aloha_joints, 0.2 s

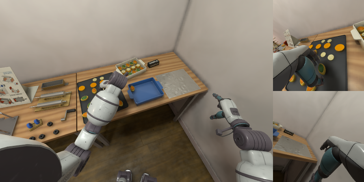R joints -15 27 19 129 26 -35 7, 516 -413 936, 56 -1 -83, 83 -2 56, 86, tips 21 -14 152, 22 130 153, 9 54 93. L joints 20 14 -15 115 -25 -115 76, 558 283 864, 0 2 -100, -28 -96 -2, 54, tips 21 -21 154, 34 -95 155, 9 -95 154. Torso joints 548. Base. Head 9 53. Camera 129 12 1518, 59 9 -80, 15 -99 0
[0.352, 0.240, -0.267, 2.002, -0.441, -2.015, 1.320, 0.45, 0.021, -0.021, 0.154, 0.034, -0.095, 0.155, 0.009, -0.095, 0.154, -0.265, 0.467, 0.326, 2.244, 0.450, -0.606, 0.131, 0.72, 0.021, -0.014, 0.152, 0.022, 0.130, 0.153, 0.009, 0.054, 0.093, 0.548, 0.000, 0.000, 0.000, 0.156, 0.931]

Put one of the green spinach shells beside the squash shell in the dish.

[0.345, 0.226, -0.246, 1.985, -0.454, -1.993, 1.312, 0.49, 0.021, -0.018, 0.154, 0.034, -0.098, 0.155, 0.009, -0.099, 0.155, -0.265, 0.467, 0.325, 2.243, 0.449, -0.606, 0.131, 0.72, 0.021, -0.014, 0.152, 0.022, 0.130, 0.153, 0.009, 0.054, 0.093, 0.548, 0.000, 0.000, 0.000, 0.155, 0.931]
